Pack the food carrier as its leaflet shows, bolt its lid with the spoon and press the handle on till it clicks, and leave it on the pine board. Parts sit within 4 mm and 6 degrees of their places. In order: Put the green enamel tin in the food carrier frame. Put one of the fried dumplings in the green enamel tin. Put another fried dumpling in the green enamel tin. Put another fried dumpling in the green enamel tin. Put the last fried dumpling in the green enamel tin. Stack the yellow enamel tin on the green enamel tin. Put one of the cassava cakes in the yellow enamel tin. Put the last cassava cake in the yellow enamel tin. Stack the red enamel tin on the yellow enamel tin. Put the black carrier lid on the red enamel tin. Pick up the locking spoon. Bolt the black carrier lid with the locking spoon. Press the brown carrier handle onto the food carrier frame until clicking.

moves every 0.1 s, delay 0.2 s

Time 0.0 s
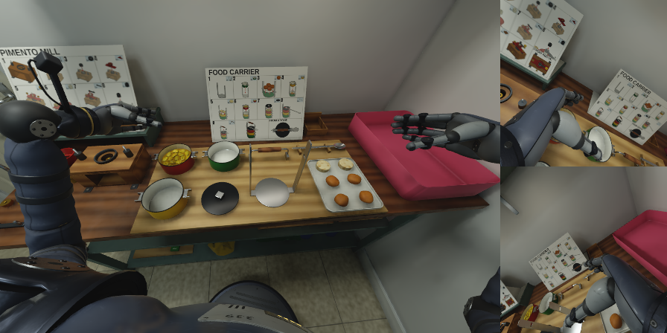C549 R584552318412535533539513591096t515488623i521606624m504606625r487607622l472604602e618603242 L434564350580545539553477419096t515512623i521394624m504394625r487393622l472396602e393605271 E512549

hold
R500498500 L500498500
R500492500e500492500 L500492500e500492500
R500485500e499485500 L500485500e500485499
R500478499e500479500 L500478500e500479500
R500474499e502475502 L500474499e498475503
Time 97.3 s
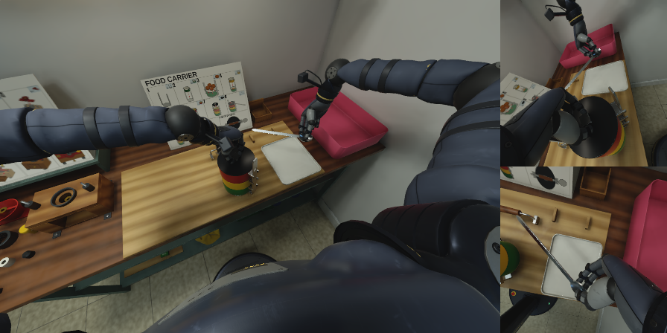C556 R555614362486570430488569572005t515532624i524554624m505549625r490543556l478542551e608539314 L491605330510599493439500420014t515473624i515433625m507455563r490457556l478458551e399540282 E481556

L499496499m500500506r500501504l500501502
L498491498m500500505r500500504l501502504
L495486493r500500502l501501504
L491485487500499499500m500500502r500500502
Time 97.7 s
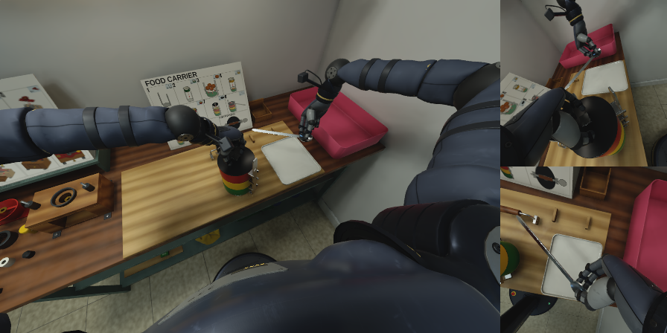C556 R555614362486570430488569572005t515532624i524554624m505549625r490543556l478542551e608539314 L490605329510599492439500420028t515483624i515423625m507456570r490459562l478460555e398539282 E481556

L487488482499496498500r500500502
L486492482498493497500r500500502l500500501e484494485
L489496487497489495500r500501501
L492498491496486494500r500501501
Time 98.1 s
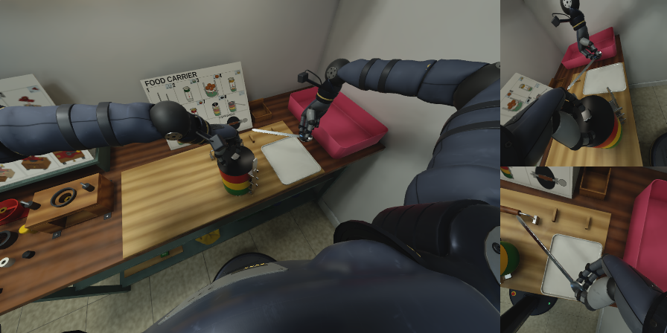C556 R555614362486570430488569572005t515532624i524554624m505549625r490543556l478542551e608539314 L487599325511599493442501419028t515483624i515423625m507456574r490459565l479461559e393537278 E481556

L494500494495485493500
L495500494496484493500
L495499494496484493500
L494499494496484493500
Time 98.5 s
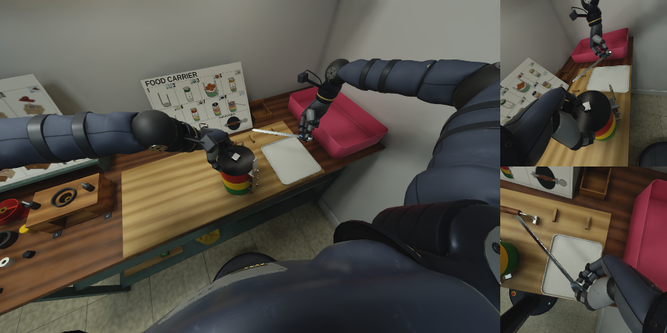C556 R555614362486570430488569572005t515532624i524554624m505549625r490543556l478542551e608539314 L483598320521597490458500409029t515483624i515423625m507456574r490460566l478461560e388538273 E481556

L494499494496484493500
Ri498495499 L495500494496484493500
L494500494496484493500e494506493
L495500493495484493500
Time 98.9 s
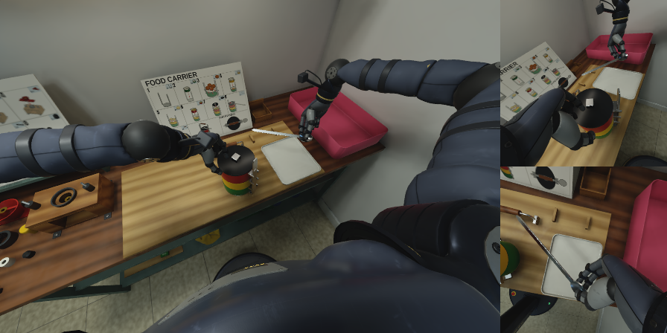C556 R555614362486570430488569572005t515532624i524554624m505549625r490543556l478542551e608539314 L482597318534594492481498402029t515483624i515423625m507456574r490460566l478461560e385542270 E481556

L495499493495484493500
L495499494496484493500
L494500494496484493500
L494500493496484493500
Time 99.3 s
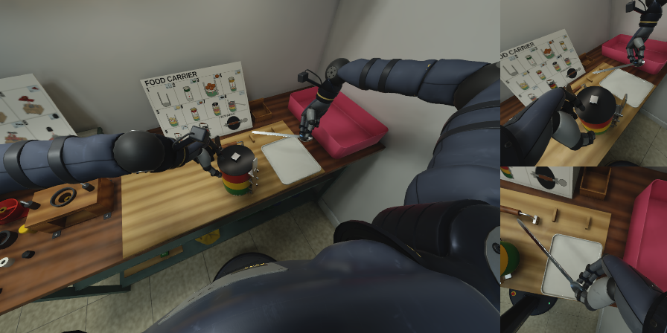C556 R555614362486570430488569572005t515532624i522554625m505549625r490543556l478542551e608539314 L480597315545589495504492400029t515483624i515423625m507456574r490460566l478461560e382545267 E481556

L495500493496484493500
L496500493496484493500
L495500494496485493500e499505497
L495500494496486494500e499502498
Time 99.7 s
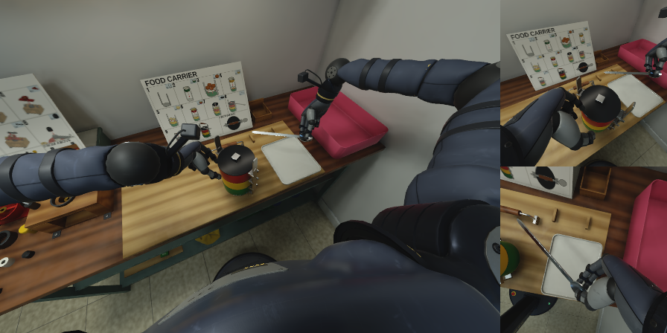C556 R555614362486570430488569572005t515532624i522554625m505549625r490543556l478542551e608539314 L478596313555583502527485405029t515483624i515423625m507456574r490460566l478461560e380549265 E481556

L497500495497489496500
L498500496498493497500
hold
hold
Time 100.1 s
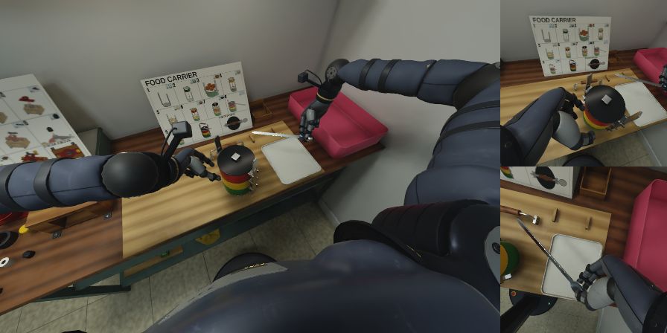C556 R555614362486570430488569572005t515532624i522554625m505549625r490543556l478542551e608539314 L476596311561579510544477413029t515483624i515423625m507456574r490460566l478461560e380551264 E481556

L500500500500500500500
hold
R500500498t497511497i500495498
R501499492498502501500t497509498i500496498m501494497
R502499483496503503500
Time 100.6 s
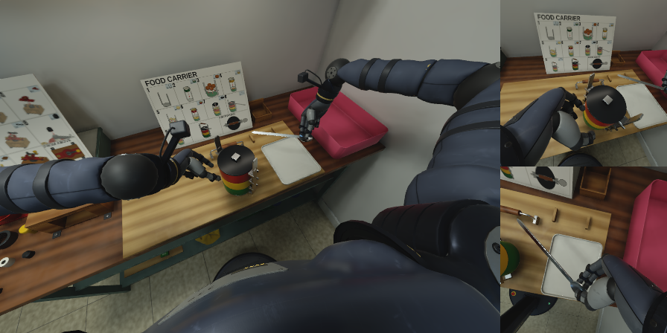C556 R555614362486570430488569572005t515532624i522554625m505549625r490543556l478542551e608539314 L476596310562578511546476415029t515483624i515423625m507456574r490460566l478461560e380552264 E481556

R504498470492505505500i499497498m500495497
R505497458489507506500t498510497i499498499m499496498
R506497451487509507500
R506497448486509508500m500495497
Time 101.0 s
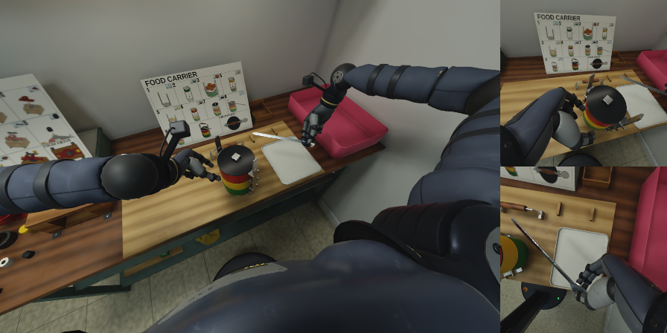C556 R556613352478563426489574566005t515531625i523553624m506549625r490543556l478542551e613540310 L476596310562578511546475415029t515483624i515423625m507456574r490460566l478461560e380552263 E481556

R506498447486509508500t498511497i500496499m500494497
R505498447486509508500t498512496i500496498
R505497447486509508500
R506497446486509508500
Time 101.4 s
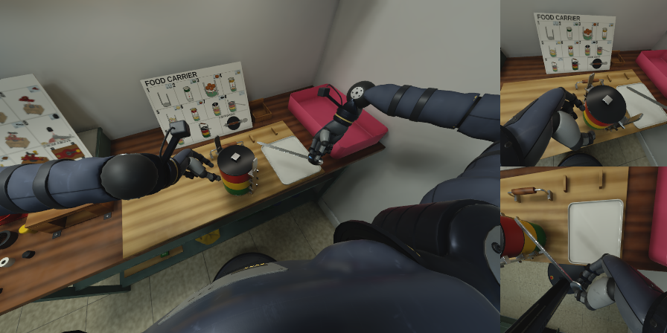C556 R557611330461545419488584553005t515531624i523554624m507549625r490543556l478542551e624545295 L476596310562578511546476415029t515483624i515423625m507456574r490460566l478461560e380552263 E481556

R505498446486509508500
R502498447487509507500
R497498448488508507500
R492498451489507506500e506506460
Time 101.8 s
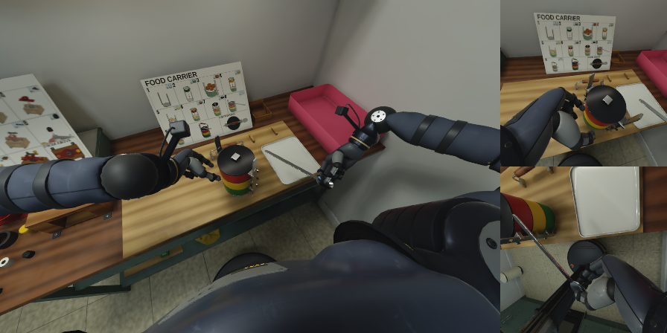C556 R559609307446523419484592537005t515532624i523554624m507549625r490543556l478542551e633551276 L476596310562578511546476415029t515483624i515423625m507456574r490460566l478461560e380552264 E481556

R487500462491505505500t498509497i499497499m499494497e503505473
R485500475494503504500t498511497 L500500500
R488501489
R492502498t498510497i500497499
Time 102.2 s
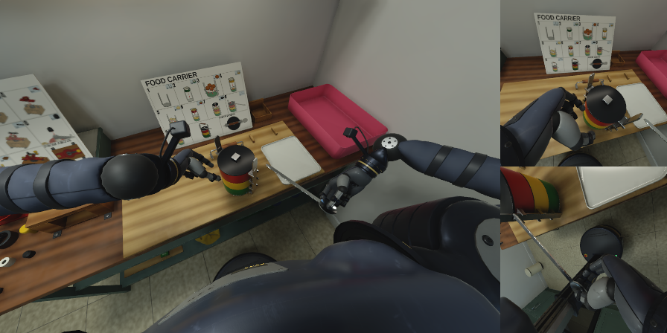C556 R554609289437507422479594525005t515531624i523554624m507549625r490543556l478542551e636554260 L476597311562578511546476415029t515483624i515423625m507456574r490460566l478461560e380552264 E481556

R496501502500500500500t498507498i500498500m499495498
hold
R500500500m499495497
hold
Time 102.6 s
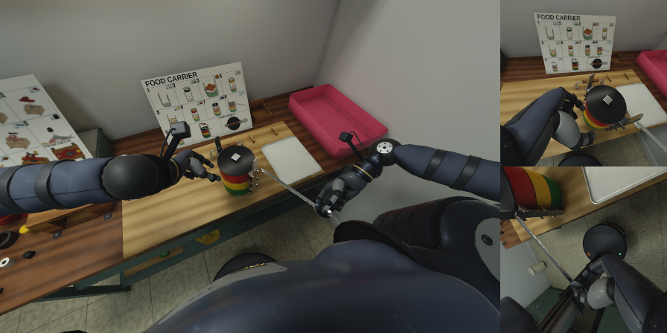C556 R551609287437505423478595524006t515531624i523554624m507549625r490543556l478542551e636554260 L476597310562578511546476415029t515483624i515423625m507456574r490460566l478461560e380552263 E481556

hold
R499500501499499499500
R498499501499497498500
R497499501499496498500
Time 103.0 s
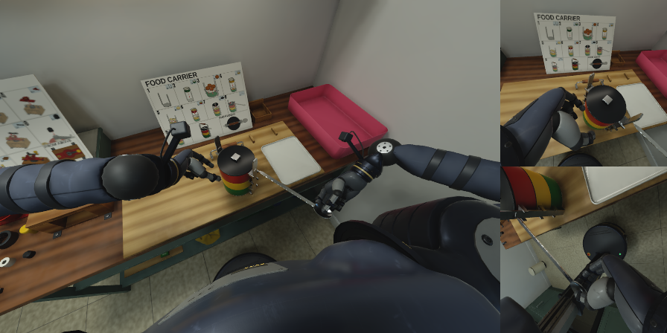C556 R551609287437505423478595524006t515531624i523554625m507549625r490543556l478542551e636554260 L476597310562578511546476415029t515483624i515423625m507456574r490460566l478461560e380552264 E481556

R497500501499496499500
hold
hold
hold
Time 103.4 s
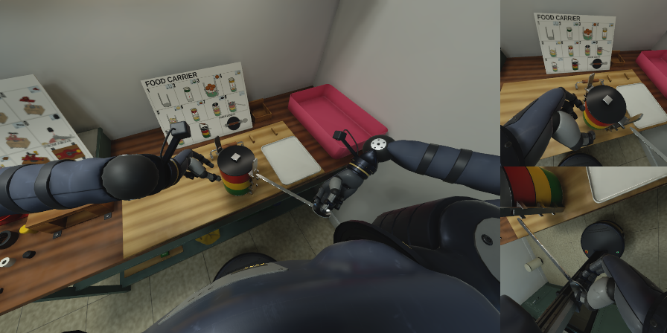C556 R551609287441505419479596521006t515531624i523554625m507549625r490543556l478542551e635553265 L476597310562578511546476415029t515483624i515423625m507456574r490460566l478461560e380552264 E481556

R499499500501502501500
R498498501502504502500
R497498501
R496499502
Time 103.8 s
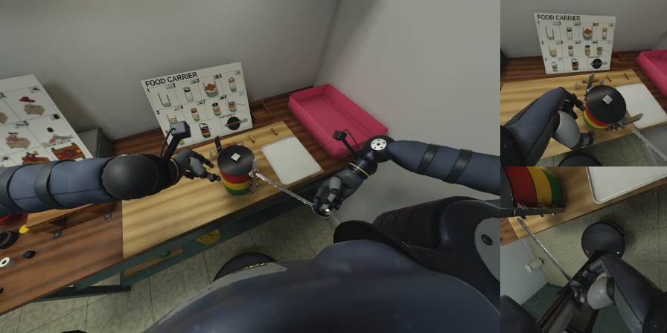C556 R550609288440505420479595522006t515531624i523554625m507549625r490543556l478542551e635553265 L476597310562578511546476415029t515483624i515423625m507456574r490460566l478461560e380552264 E481556

R493500505
R491500507
R493500505
hold
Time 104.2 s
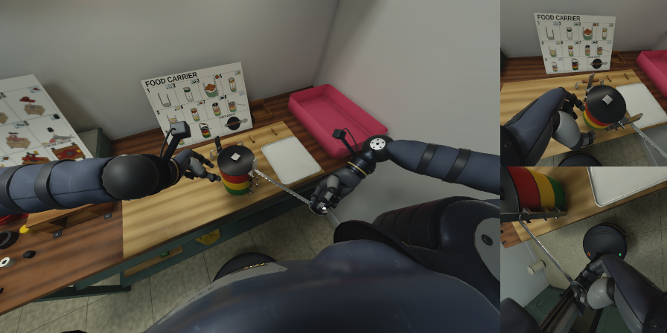C556 R548609289438505421478595523006t515531624i523554625m507549625r490543556l478542551e635553266 L476597310562578511546476415029t515483624i515423625m507456574r490460566l478461560e380552264 E481556

hold
hold
hold
R497500502500500499500
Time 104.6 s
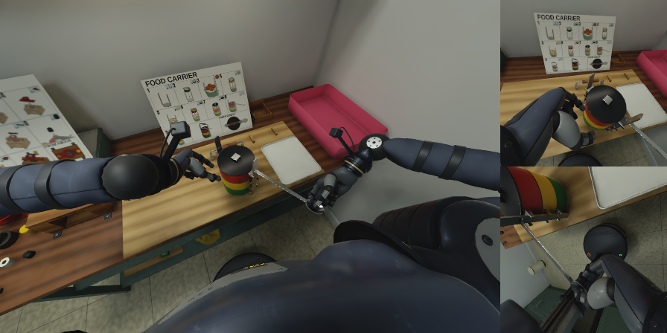C556 R547609290438505421479595523006t515531624i523554625m507549625r490543556l478542551e635552268 L476597310562578511546476415029t515483624i515423625m507456574r490460566l478461560e380552264 E481556

R493501505499500498500
R489501509499500498500
R485502513500500497500
R481501515
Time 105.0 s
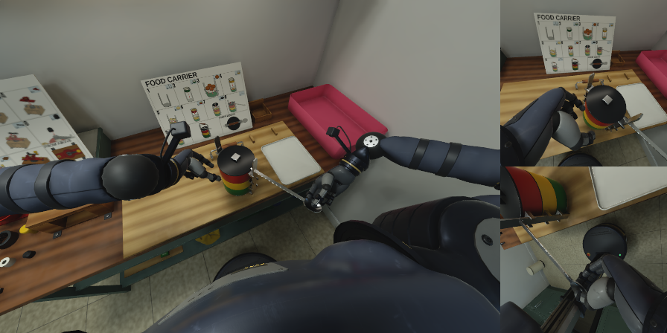C556 R545609291439506421480595523006t515531624i523554625m507549625r490543556l478542551e634552271 L476597310562578511546476415029t515483624i515423625m507456574r490460566l478461560e380552264 E481556

R478500516499501499500
R477500517499501499500t499508498
R476500518
R475500518
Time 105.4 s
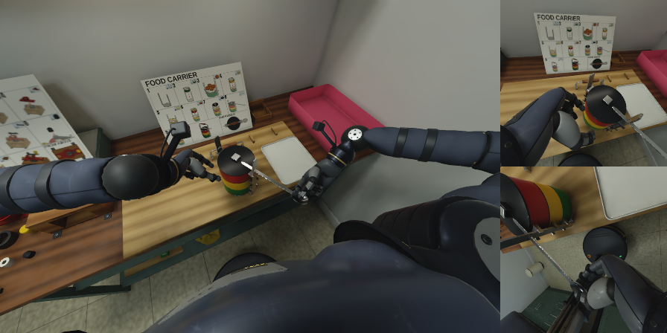C556 R537609298438507421483596522006t515531624i523554625m507549625r490543556l478542551e630550283 L476597310562578511546476415029t515483624i515423625m507456574r490460566l478461560e380552264 E481556

R475500518
R477500517
R481500514
R487500510
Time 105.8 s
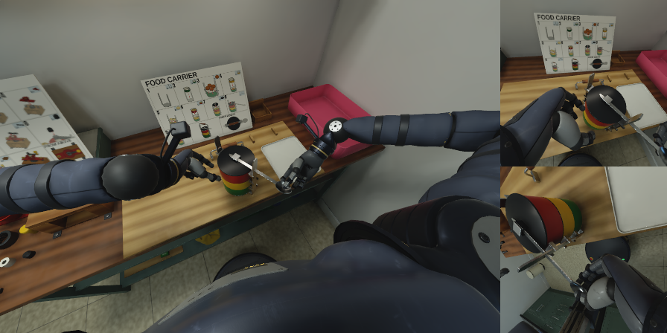C556 R526609306439507421483596522006t515531624i523554625m507549625r490543556l478542551e623548297 L476597310562578511546476415029t515483624i515423625m507456574r490460566l478461560e380552264 E481556

R492500506
hold
hold
hold
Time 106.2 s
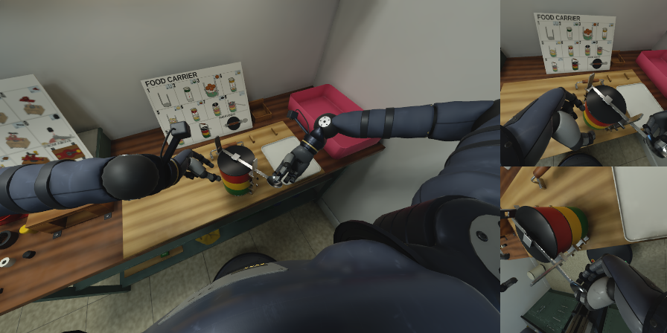C556 R521610310439507421483596522006t515531624i523554625m507549625r490543556l478542551e618548304 L476597310562578511546476415029t515483624i515423625m507456574r490460566l478461560e380552264 E481556

R499500500
R498500501
R498500502
R497501503501499501500
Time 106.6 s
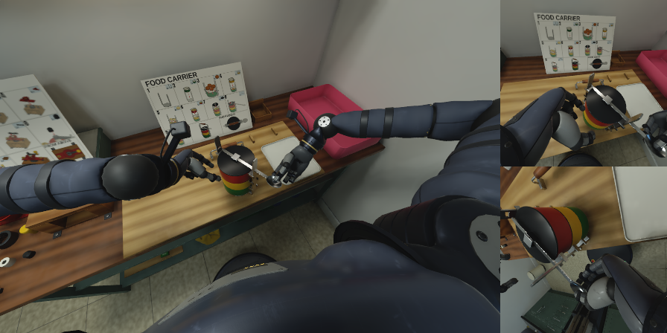C556 R521610310438507422483596522006t515531624i523554625m507549625r490543556l478542551e618548305 L476597310562578511546476415029t515483624i515423625m507456574r490460566l478461560e380552264 E481556

R495500503
R494500504
R493500505
R493500505
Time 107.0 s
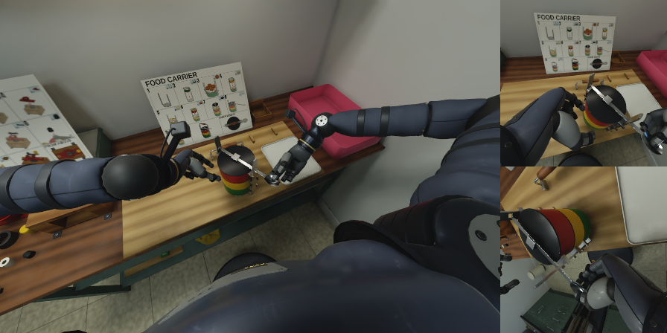C556 R519610311439507421482596523006t515531624i523554625m507549625r490543556l478542551e616548306 L476597310562578511546476415029t515483624i515423625m507456574r490460566l478461560e380552264 E481556

R494499504
R495499504
hold
hold
